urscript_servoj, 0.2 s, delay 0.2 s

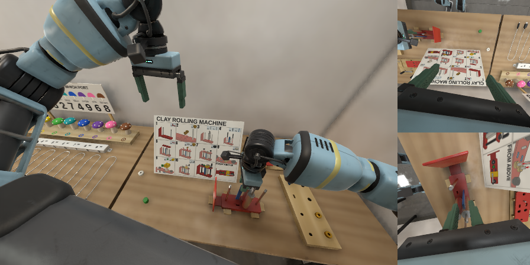R joints 95 22 -91 103 -100 88 -20, 423 -55 144, -1 0 -100, 98 18 -1, 24. L joints 121 44 -73 99 -73 115 -119, 440 235 435, 0 0 -100, 0 100 0, 110. Torso joints 484. Base. Camera 136 26 615, 72 24 -65, 31 -95 0
servoj([1.6623, 0.3919, -1.5812, 1.7934, -1.7410, 1.5364, -0.3508]) # right
rq_move(200) # right
servoj([2.1105, 0.7597, -1.2752, 1.7201, -1.2763, 2.0072, -2.0845]) # left
rq_move(0) # left
set_torso([0.484])
set_base([0.000, 0.000, 0.0000])

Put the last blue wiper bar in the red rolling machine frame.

servoj([1.7606, 0.4903, -1.5126, 1.7928, -1.6314, 1.6116, -0.7409]) # right
rq_move(186) # right
servoj([2.1105, 0.7578, -1.2758, 1.7188, -1.2767, 2.0072, -2.0840]) # left
